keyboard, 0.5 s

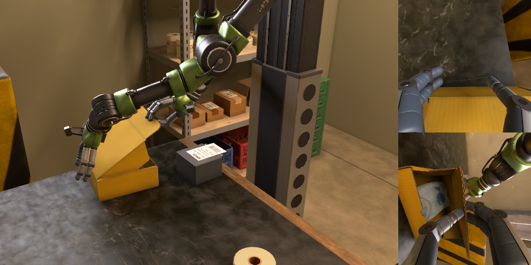R -155 563 1253, -83 28 -48, -24 -96 -13, 0, tips 0 -8 144, 12 7 146, -12 6 146. L -369 675 1127, -36 91 -18, -36 4 93, 80, tips 0 49 145, 12 -48 147, -12 -48 147. Base. Camera 1612, 0 44 90, 100 0 0

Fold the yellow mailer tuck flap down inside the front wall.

R> r1 e3 L> d2 f21
